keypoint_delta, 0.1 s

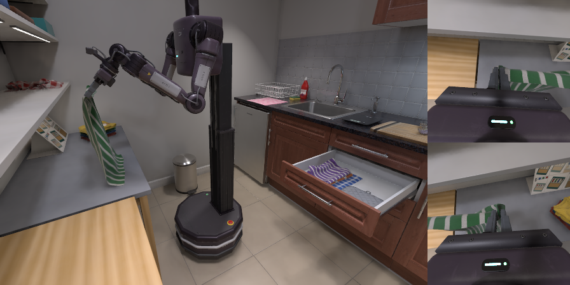R -636 134 1107, -63 71 -32, -42 4 91, 9. L -514 135 847, -65 71 -28, -42 -3 91, 2. Base. Camera 1356, -1 39 92, 100 2 0

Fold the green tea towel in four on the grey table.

R501490500499500505503499497 L502489500501500497497499505
